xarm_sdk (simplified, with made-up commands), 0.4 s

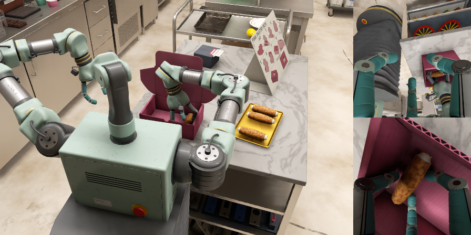R 484 -66 25, -3 -32 -95, 9 94 -32, 54, tips 0 -35 147, 31 17 147, -31 17 147. L 403 255 159, -3 -34 -94, 97 23 -11, 60, tips 0 38 146, 33 -19 147, -33 -19 147. Base. Camera -523 -270 867, 76 18 -62, 23 -97 0
right.set_servo_cartesian([484.4, -65.8, 24.6, -161.0, -0.2, 174.6])
right.set_gripper_position(325)
right.move_thumb(0.0, -35.1, 146.7)
right.move_index(30.7, 17.4, 146.6)
right.move_middle(-30.6, 17.3, 146.6)
left.set_servo_cartesian([403.1, 254.7, 159.0, -173.1, 19.0, 105.8])
left.set_gripper_position(362)
left.move_thumb(0.0, 38.4, 146.5)
left.move_index(33.1, -19.0, 146.5)
left.move_middle(-33.1, -19.0, 146.8)
base.move(0.0, 0.0, 0.0)

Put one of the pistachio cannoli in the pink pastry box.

right.set_servo_cartesian([485.9, -47.5, 77.9, -161.2, -0.2, 174.6])
right.set_gripper_position(327)
right.move_thumb(0.0, -34.9, 146.3)
right.move_index(31.4, 17.8, 146.7)
right.move_middle(-31.0, 18.0, 147.0)
left.set_servo_cartesian([403.1, 254.6, 159.1, -173.0, 19.0, 105.8])
left.move_index(33.2, -18.9, 146.5)
left.move_middle(-33.2, -19.0, 146.7)
base.move(0.0, 0.1, 0.0)
